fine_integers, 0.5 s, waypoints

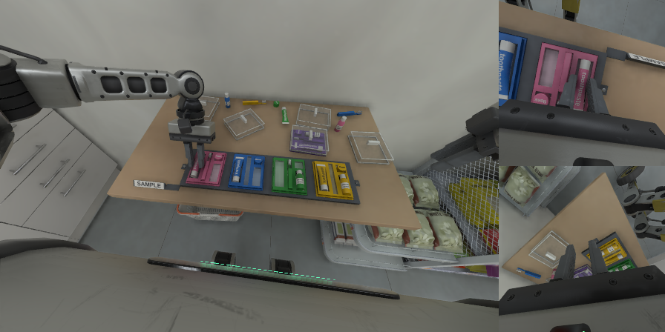R 366 -377 137, 7 16 -98, -91 42 0, 24. L 370 198 24, -47 0 -88, -1 100 0, 20. Base. Head 7 56. Camera 110 8 430, 55 7 -83, 12 -99 0
36613,-37710,13740,-16096,25229,1442,2375,37034,19817,2389,104,-26513,-42,1973,0,0,0,1188,9851

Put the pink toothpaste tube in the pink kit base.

36610,-37715,13735,-16097,25229,1444,2375,37037,19854,2363,104,-26520,-41,2573,-22,1,-2,1184,9843
